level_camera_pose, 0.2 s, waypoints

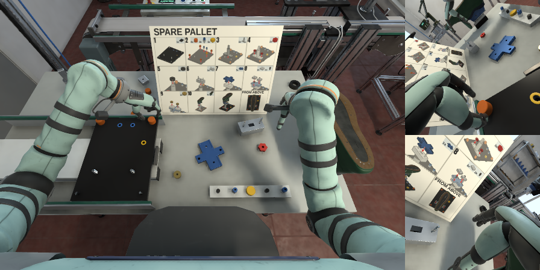R 251 466 337, 0 100 0, 34 0 94, 81, tips 13 -10 103, 18 89 104, 3 90 105. L -172 486 344, 0 100 0, -96 0 -26, 23, tips 13 -15 104, 13 -63 105, 6 -37 62. Base. Head 0 54. Camera 587, 0 87 49, 100 0 0
R563617334500600500534500594081t500500500i500500500m500500500 L457622336500600500404500474023t500500500i500500500m500500500 B500500500 E500500

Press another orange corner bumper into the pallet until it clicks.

L457621336500600499404500474020t500497500i500502500
